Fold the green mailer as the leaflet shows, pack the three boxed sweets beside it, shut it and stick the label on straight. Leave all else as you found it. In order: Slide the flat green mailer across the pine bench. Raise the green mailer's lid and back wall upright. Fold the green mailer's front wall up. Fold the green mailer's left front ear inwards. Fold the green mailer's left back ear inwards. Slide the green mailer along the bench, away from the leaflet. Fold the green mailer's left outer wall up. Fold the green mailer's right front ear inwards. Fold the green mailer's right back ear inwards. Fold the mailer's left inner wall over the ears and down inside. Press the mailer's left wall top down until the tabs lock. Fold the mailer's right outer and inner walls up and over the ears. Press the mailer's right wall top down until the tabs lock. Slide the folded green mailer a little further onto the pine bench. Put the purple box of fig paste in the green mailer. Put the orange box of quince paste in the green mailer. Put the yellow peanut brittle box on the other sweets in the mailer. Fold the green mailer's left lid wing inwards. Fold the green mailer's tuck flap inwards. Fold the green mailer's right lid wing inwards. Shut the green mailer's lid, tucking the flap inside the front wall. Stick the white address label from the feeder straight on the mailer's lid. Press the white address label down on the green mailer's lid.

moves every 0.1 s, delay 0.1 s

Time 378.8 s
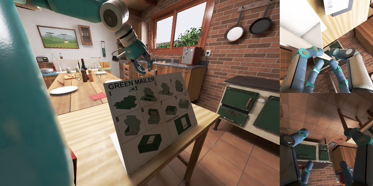C522 R615503224519588543476462589094t500447623i554500624m500554623r447500623e606458129 L505516357548580537434506575023t500519623i518500622m500482622r482500623e410454338 E550523

L485516517514509502500
L483516517515508502500
L482516517515507501500
L482516515515507501500
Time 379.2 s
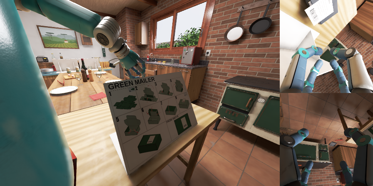C522 R615503224519588543476462589094t500447623i554500624m500554623r447500623e606458129 L497525366552571548446484582025t500519623i520500623m500481623r480500623e404455335 E550523

L483516513516508501500
L483515511516508501500
L484513510516507500500
L485512509516507500500
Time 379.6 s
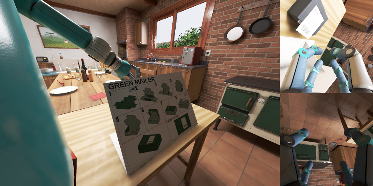C522 R615503224519588543476462589094t500447623i554500624m500554623r447500623e606458129 L490531371556561556455466582025t500519623i520500623m500480623r480500623e402455333 E550523

L487511508516508500500
L488510507516508500500
L489510506516508500500
L490510506515508500500
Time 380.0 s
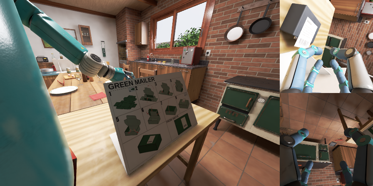C522 R615503224519588543476462589094t500447623i554500624m500554623r447500623e606458129 L485536374563547562464447577025t500519623i520500623m500480623r480500623e401458333 E550523

L491508505514508500500
L495504502509505500500
hold
hold
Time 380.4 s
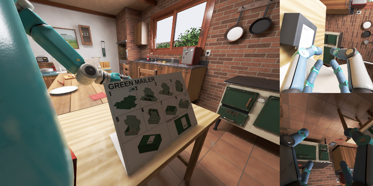C522 R615503224519588543476462589094t500447623i554500624m500554623r447500623e606458129 L482539375568537563471435570025t500519623i520500623m500480623r480500623e401462335 E550523

R500499500 L499499500
hold
L500501499501500500500
L505514493505497496500
L510529486510493492500
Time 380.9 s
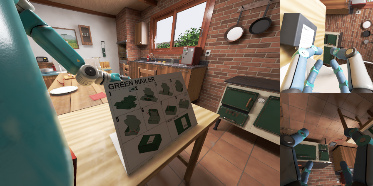C522 R615503224519588543476461589094t500447623i554500624m500554623r447500623e606458129 L482540375568536564470434569025t500519623i520500623m500480623r480500623e401462335 E550523

L512536483512491490500e525560518
L512536483512491490500e527565511
L513535482512491490500
L512535484511491490500
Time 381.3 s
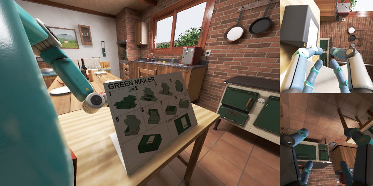C522 R615503224519588543476462589094t500447623i554500624m500554623r447500623e606458129 L487556368563514576453429552025t500519623i520500623m500480623r480500623e411486341 E550523

L515532497508494492500
L516528509504497496500
L510516509
L503504504
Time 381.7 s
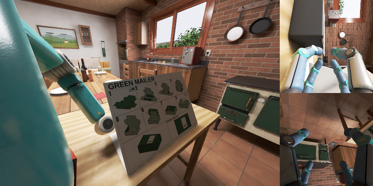C522 R615503224519588543476462589094t500447623i554500624m500554623r447500623e605458129 L494569368558500582443429541025t500519623i520500623m500480623r480500623e422511338 E550523

L500499501500500500500
hold
L501499500
L504499505500499499500
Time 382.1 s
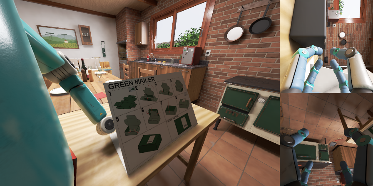C522 R615503224519588543476462589094t500447623i554500624m500554623r447500623e606458129 L494569369558500582443429540025t500519623i520500623m500480623r480500623e422511338 E550523

L508499509
L508499510
L506499509499500500500
L504499506
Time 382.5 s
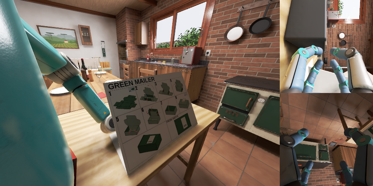C522 R615503224519588543476462589094t500447623i554500624m500554623r447500623e606458129 L497570372557500582442429540025t500519623i520500623m500480623r480500623e424511339 E550523

L502499503
hold
L500498500
hold
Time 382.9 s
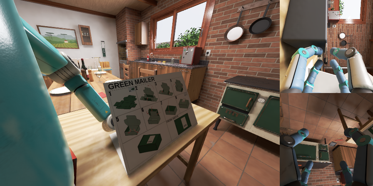C522 R615503224519588543476462589094t500447623i554500624m500554623r447500623e606458129 L498570374557500582442430541025t500519623i520500623m500480623r480500623e425511339 E550523

hold
Lt500496500i496500500m500503500r504500500
Lt500495500i495500500m500504500r505500500
Lt500495500i495500500m500504500r505500500
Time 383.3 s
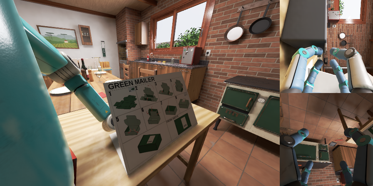C522 R615503224519588543476462589094t500447623i554500624m500554623r447500623e606458129 L498570374557500582442430541021t500517623i517500623m500482623r483500623e425511339 E550523

Lt500495500i495500500m500504500r505500500
Lt500495500i495500500m500504500r505500500
Lt500495500i495500500m500504500r505500500
Lt500495500i494500500m500505500r506500500
